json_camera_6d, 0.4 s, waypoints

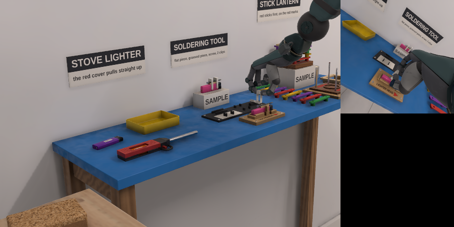R 246 -49 1243, -14 96 24, -60 -27 75, 3, tips 18 33 106, 19 59 108, 6 44 64. Base. Camera 391, -4 -96 -29
{"arm": {"position": [0.246, -0.049, 1.243], "rotation": [-0.784, 0.043, -0.619, -0.605, -0.275, 0.747], "gripper": 0.003, "thumb": [0.018, 0.033, 0.106], "index": [0.019, 0.059, 0.108], "middle": [0.006, 0.044, 0.064]}, "base": [0.000, 0.000, 0.000]}

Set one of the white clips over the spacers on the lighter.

{"arm": {"position": [0.255, -0.045, 1.252], "rotation": [-0.797, 0.039, -0.603, -0.588, -0.281, 0.758], "gripper": 0.000, "thumb": [0.018, 0.037, 0.104], "index": [0.020, 0.053, 0.105], "middle": [0.006, 0.045, 0.063]}, "base": [0.000, 0.000, 0.000]}
